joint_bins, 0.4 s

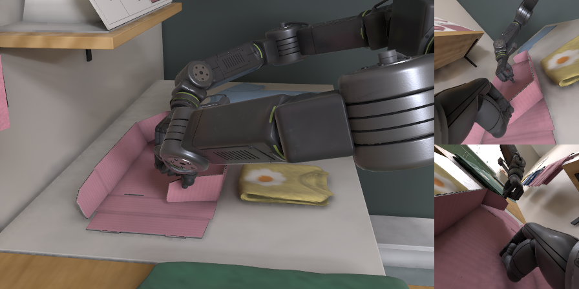R joints 73 34 -87 85 113 -39 -48, 543 -7 13, 5 27 -96, 17 95 28, 0, tips 18 37 68, 15 40 104, 5 36 62, -8 34 56, -19 32 50. L joints 101 65 -119 108 -39 27 116, 492 172 56, 12 -30 -95, -36 88 -32, 0, tips 18 -37 67, 15 -38 104, 5 -36 62, -8 -34 56, -19 -32 51. Torso joints 617. Base. Camera 326 925 429, 13 -92 -37, -99 -14 -1

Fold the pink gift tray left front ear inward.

128 128 128 128 128 128 128 0 128 128 128 127 129 128 128 128 128 128 128 128 128 128 128 134 106 121 129 123 110 147 0 128 128 128 128 128 128 128 128 128 128 128 128 128 128 128 128 128 128 128
